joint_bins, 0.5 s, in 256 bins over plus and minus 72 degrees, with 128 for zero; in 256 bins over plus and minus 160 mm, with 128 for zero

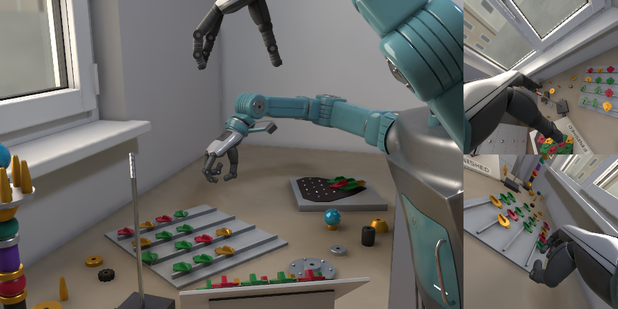R joints 116 77 -85 110 96 -56 1, 582 -309 81, 5 10 -99, 83 54 9, 9, tips 18 30 106, 18 64 108, 6 44 74. L joints 159 16 -80 66 94 -106 52, 561 87 416, 0 0 -100, -100 0 0, 96, tips 15 12 123, 21 -106 124, 4 -106 125. Torso joints 81. Base. Camera 618 846 464, -5 -96 -26, -100 6 -1

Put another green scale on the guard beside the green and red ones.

122 98 125 101 100 132 161 25 128 128 128 128 128 128 128 128 128 128 128 128 128 128 128 128 255 128 128 128 128 128 128 128 128 128 128 128 128 128
